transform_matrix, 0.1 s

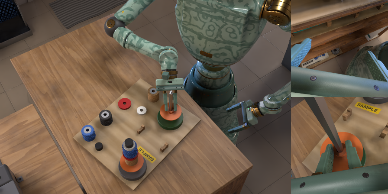R 490 -13 950, 68 39 -62, 51 -86 1, 25. L 292 203 737, 35 -70 -63, -91 -42 -4, 110. Base. Camera 1275 352 2196, -51 -31 -80, -48 88 -4
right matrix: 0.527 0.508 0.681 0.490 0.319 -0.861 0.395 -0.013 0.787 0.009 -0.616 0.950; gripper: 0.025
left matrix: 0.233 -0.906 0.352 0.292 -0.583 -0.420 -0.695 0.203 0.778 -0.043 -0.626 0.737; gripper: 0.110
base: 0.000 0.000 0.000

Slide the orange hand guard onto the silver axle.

right matrix: 0.528 0.508 0.680 0.491 0.319 -0.861 0.395 -0.012 0.787 0.008 -0.617 0.943; gripper: 0.000
